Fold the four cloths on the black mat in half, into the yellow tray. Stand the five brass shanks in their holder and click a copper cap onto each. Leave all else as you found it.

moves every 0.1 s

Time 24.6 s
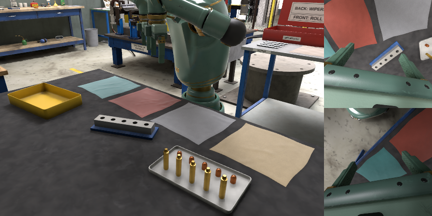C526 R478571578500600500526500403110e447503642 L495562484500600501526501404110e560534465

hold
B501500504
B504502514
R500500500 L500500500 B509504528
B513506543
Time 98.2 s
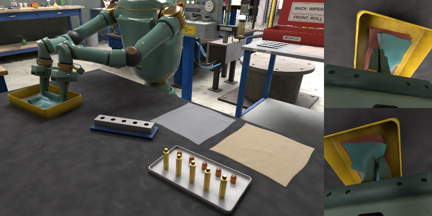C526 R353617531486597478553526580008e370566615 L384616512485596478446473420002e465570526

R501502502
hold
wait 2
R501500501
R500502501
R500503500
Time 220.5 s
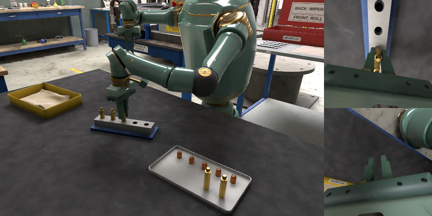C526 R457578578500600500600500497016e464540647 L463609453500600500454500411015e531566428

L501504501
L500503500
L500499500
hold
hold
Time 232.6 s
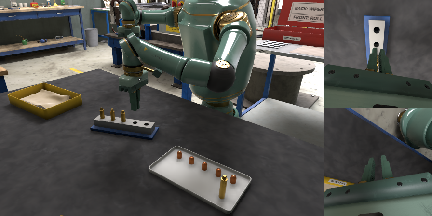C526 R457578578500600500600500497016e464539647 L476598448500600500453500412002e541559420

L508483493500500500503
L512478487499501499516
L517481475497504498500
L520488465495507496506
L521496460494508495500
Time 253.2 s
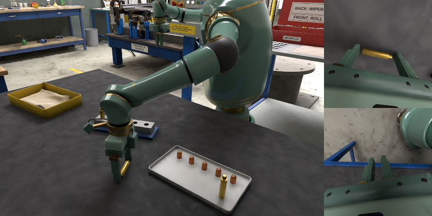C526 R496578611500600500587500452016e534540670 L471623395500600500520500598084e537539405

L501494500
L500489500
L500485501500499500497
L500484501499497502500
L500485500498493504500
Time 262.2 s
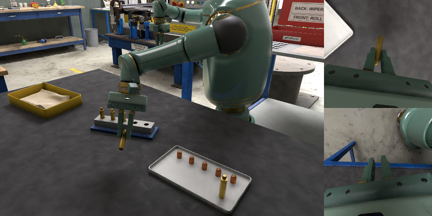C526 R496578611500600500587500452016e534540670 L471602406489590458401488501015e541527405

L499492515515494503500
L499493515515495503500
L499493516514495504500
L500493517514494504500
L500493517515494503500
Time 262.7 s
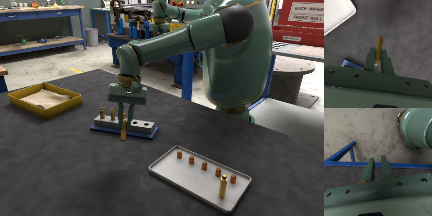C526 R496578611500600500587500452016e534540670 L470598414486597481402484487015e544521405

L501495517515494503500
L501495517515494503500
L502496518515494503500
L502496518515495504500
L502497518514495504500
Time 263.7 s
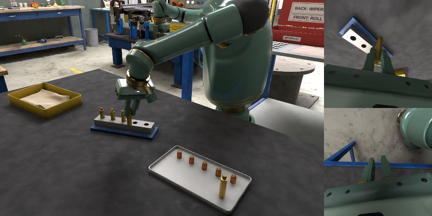C526 R496578611500600500587500452016e534540670 L472596434474592529410488458015e552515406

L504498519514495504500
L504498519515494504500
L504498519515494503500
L503498519515494503500
L503498519515494503500
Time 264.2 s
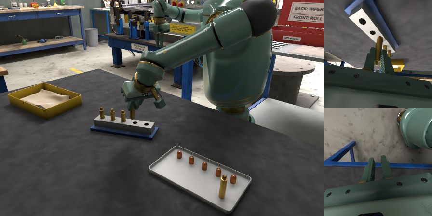C526 R496578611500600500587500452016e534540670 L474595444464580549416495447015e556516405

L503499518514495503500
L503505514511496503500
L502511509507497502500
L502512504
L501509501501500500500
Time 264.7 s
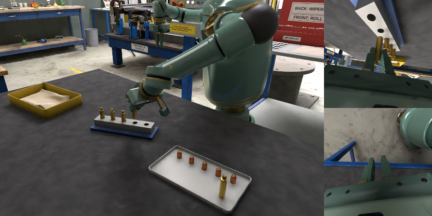C526 R496578611500600500587500452016e534540670 L475599449459571557419500442015e558520404

L501505500
hold
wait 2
L500500501
L500502501
L501504502
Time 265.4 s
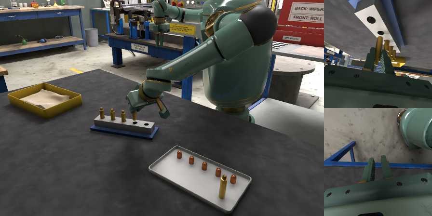C526 R496578611500600500587500452016e534540670 L474600450459571558419500442015e557521404

L501505501
L501505500
L500505500
L500505500
L501505500
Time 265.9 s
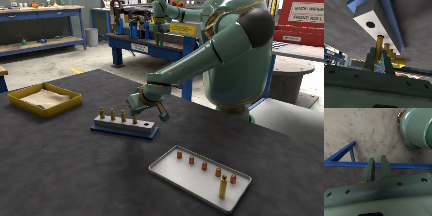C526 R496578611500600500587500452016e534540670 L474603450459571558419500442015e556523404

L501505500
L500505500
L500505500
L500505500
L501505500
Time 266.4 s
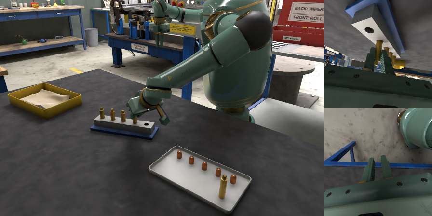C526 R496578611500600500587500452016e534540670 L475606450459571558419500442015e555524404

L501505500
L500506500
L500506500
L500505500
L501504500
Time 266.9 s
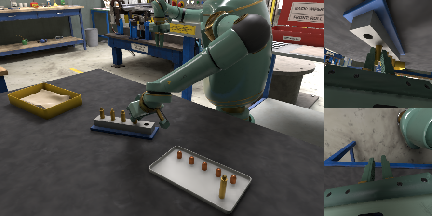C526 R496578611500600500587500452016e534540670 L475610450459571558419501442015e553526403

L501502500
L500499500
hold
hold
hold
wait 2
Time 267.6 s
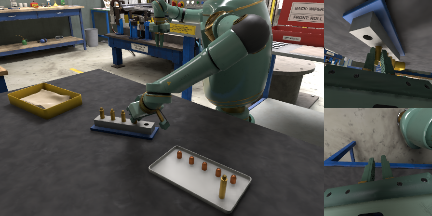C526 R496578611500600500587500452016e534540670 L475610450459571558419500442015e553526403

L501499500500500501515
hold
hold
L500500501
hold
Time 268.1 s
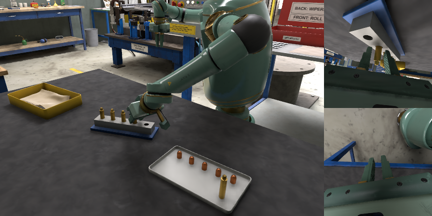C526 R496578611500600500587500452016e534540670 L475610450459571558419500442030e553526403

hold
L501499499
L502496497
L504491495500500499500
L507482490
L511475485500500499500
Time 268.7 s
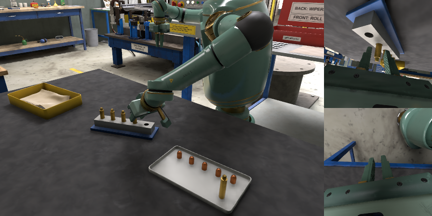C526 R496578611500600500587500452016e534540670 L476606448459571557419501442030e556524404

L516473477498498497500e528485504
L521476470496496495500e531486506
L524485464493494492500e527484507
L526493461491493489500
L526496460490492488500
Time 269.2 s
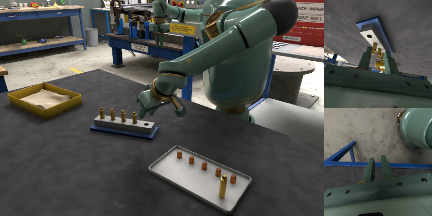C526 R496578611500600500587500452016e534539670 L487596431464580547424503435030e570515407

L527496460490491488500
L527496459490491488500
L527496459490491488500
L527496459489492488500
L527495460489492488500
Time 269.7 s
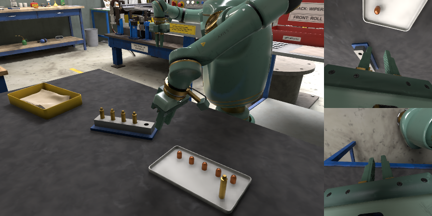C526 R496578611500600500587500452016e534539670 L501595410477594526436506423030e573503412

L527495460489491489500
L528495460490491489503
L528496459490492488500
L529496459490492489500
L531499462492494491500
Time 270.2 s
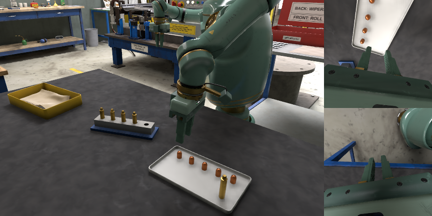C526 R496578611500600500587500452016e534539670 L515593389494600506449502414033e570495415

L533503463494495493500
L534508466
L533512469498499498500
L531512473
L527510477
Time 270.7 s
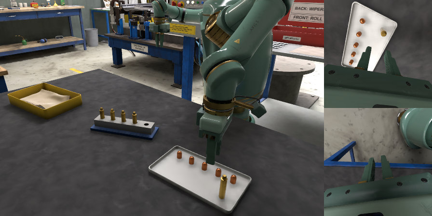C526 R496578611500600500587500452016e535539670 L532597372500600501453501412033e574499414

L520507484
L512505490
L506502495
hold
hold
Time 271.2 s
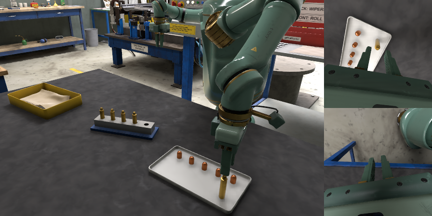C526 R496578611500600500587500452016e534539670 L538599367500600500453500412033e576502413

hold
L499502501
L499505501
L499510501
L499515501500500501500
L500519501
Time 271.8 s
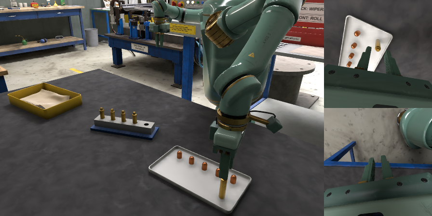C526 R496578611500600500587500452016e534539670 L537603367500600500453500412033e575504412

L500521500
L500519500
L500517500
L501512500
L501507500
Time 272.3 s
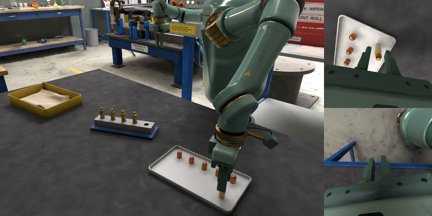C526 R496578611500600500587500452016e534539670 L537613367500600500453500412033e573509409

hold
L500500500
hold
L500500500
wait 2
L500499500500500500467
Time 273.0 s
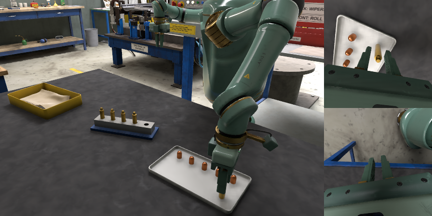C526 R496578611500600500587500452016e534539670 L537613367500600500453500412033e572510409

hold
hold
L501500500
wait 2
L500498500
L500495500e498495502
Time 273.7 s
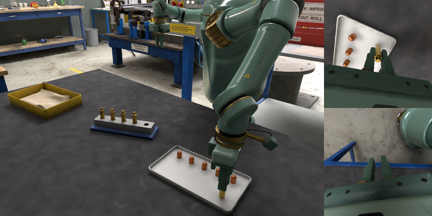C526 R496578611500600500587500452016e534539670 L537613367500600500453500412015e573510409

L501489500
L501484500
L500478501
L499476503
L494477510
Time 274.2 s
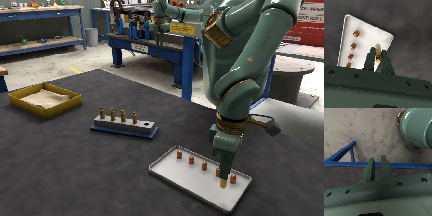C526 R496578611500600500587500452016e534540670 L537603368500600500453500412015e574504412

L488481517
L485489522
L483496526
L482499527
L482499527
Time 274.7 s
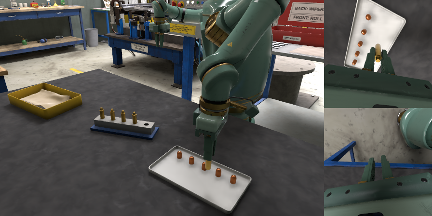C526 R496578611500600500587500452016e534540670 L528600380500600500453500412015e572497415

L483499527
L483499527
L483499527
L482499527
L482500528
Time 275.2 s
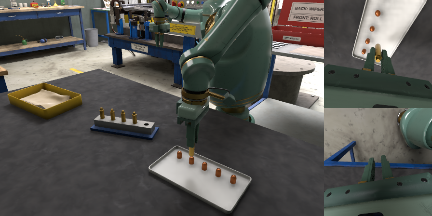C526 R496578611500600500587500452016e534540670 L519599395500600500454500411015e566492417

L483500528500501500500
L483499527
L482499527
L482499527
L483499527
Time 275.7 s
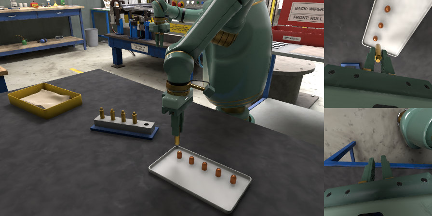C526 R496578611500600500587500452016e534540670 L510599409501600500453500412015e558489418

L483499528
L483499528
L482499527
L482500527
L483500528
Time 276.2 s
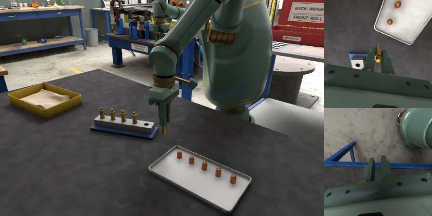C526 R496578611500600500587500452016e534540670 L501599423501600499453500412015e548488419

L483499528
L483499527
L483499527
L483499528
L483499527
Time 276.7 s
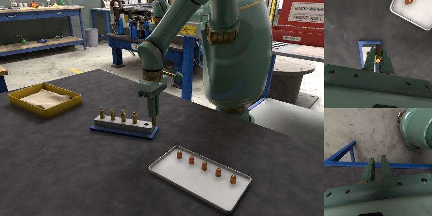C526 R496578611500600500587500452016e534540670 L492599437501600499454500411015e537488421

L484500526501501501500
L486500523
L490503517
L493506511
L496507506
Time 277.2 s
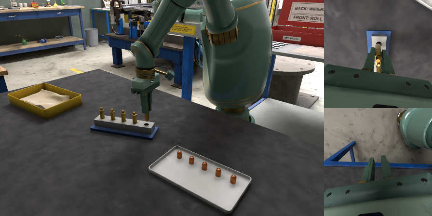C526 R496578611500600500587500452016e534540670 L486601447500600500453500412015e527490424

L499505502
hold
hold
hold
hold
L500500498
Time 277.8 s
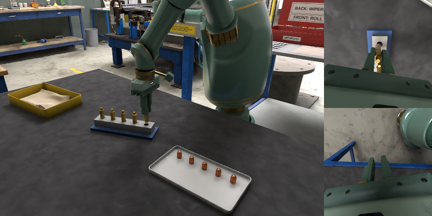C526 R496578611500600500587500452016e534540670 L486602447500600500453500412015e526491424

L500501497
L501503496
L501504498
L501505499
L500505500
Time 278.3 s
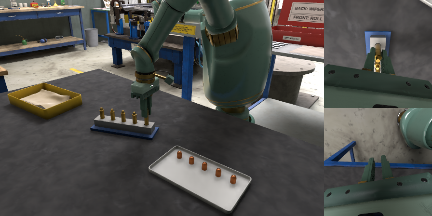C526 R496578611500600500587500452016e534540670 L486604445500600500453500412015e525492423

L500505500
L500505500
L501505500
L501505500
L500505501
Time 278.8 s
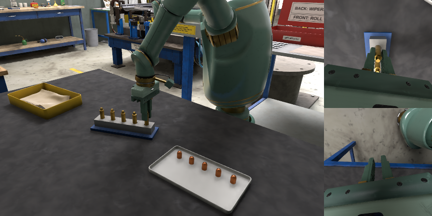C526 R496578611500600500587500452016e534540670 L486608445500600500453500412015e523494422

L500505501
L500505500
L501506500
L501505500
L500504500
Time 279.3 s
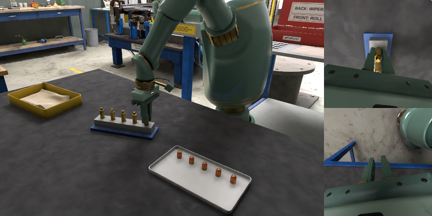C526 R496578611500600500587500452016e534540670 L486611445500600500453500412015e521496422

L500502500
hold
L500499500
hold
hold
L501499500
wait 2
L500500500500500500517
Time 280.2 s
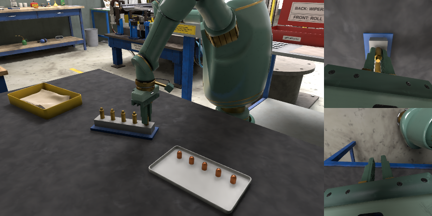C526 R496578611500600500587500452016e534540670 L486611446500600500453500412015e521497422

hold
hold
L501499500
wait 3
L500495500
L500488500
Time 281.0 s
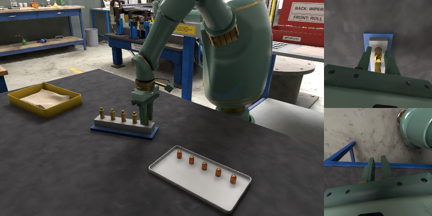C526 R496578611500600500587500452016e534540670 L486610446500600500453500412032e521496422

L501477500
L502469497
L509468487
L518474476
L526486467
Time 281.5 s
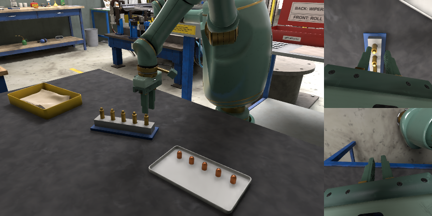C526 R496578611500600500587500452016e534540670 L489597441500600500453500412032e535488422

L529495462
L531499460
L531500459499499499500
L531500459
L531501460
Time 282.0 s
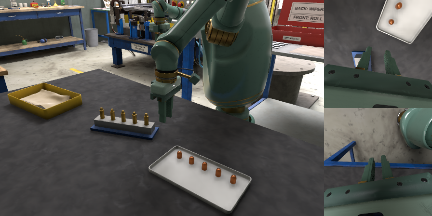C526 R496578611500600500587500452016e534540670 L504596421500600501453500412032e554487419

L528509464
L523520470
L513534481
L505543492
L501544499
